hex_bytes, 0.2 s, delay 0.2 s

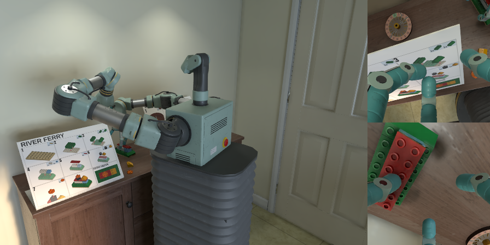R -386 650 1534, -9 98 -15, -56 -18 -81, 71, tips 0 -44 146, 37 22 146, -37 22 146. L -406 402 1298, -35 87 36, 61 -8 79, 31, tips 0 48 147, 10 -6 146, -9 -5 147. Base. Camera 728, 0 32 95, 100 -1 0

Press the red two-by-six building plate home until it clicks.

8017EF83A8008008008048008008008008008008008008007FD8037FB800800800C8F800800800800800800800800800800800800
